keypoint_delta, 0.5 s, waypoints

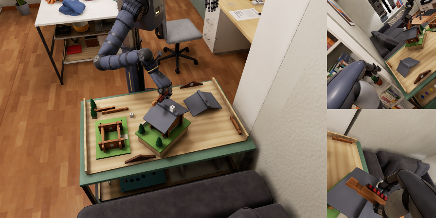R -2 840 859, -4 99 -14, 83 -5 -56, 21, tips 15 27 125, 24 63 126, 6 63 125, -10 43 56, -22 42 51. L 288 690 1513, 2 97 -26, -8 26 96, 96, tips 15 12 123, 21 -106 124, 4 -106 125, -13 -107 122, -28 -104 102. Base. Camera 1144, 0 74 67, 100 1 0

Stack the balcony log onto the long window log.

R335591469531499476515499515t502519495i499490497m500493497r500499500l500500500 L499500500501499500501500500 B500500500
